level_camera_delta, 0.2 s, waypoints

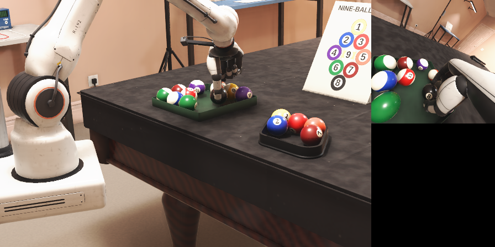R 85 485 1762, 0 99 11, 9 -11 99, 39, tips 22 24 177, 22 108 178, 9 61 105, -14 57 94, -31 55 85. Camera 534, -1 32 95, 100 5 0

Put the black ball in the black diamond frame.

R501500500500500500499t500504500i500498500m500500500r500500500l500500499
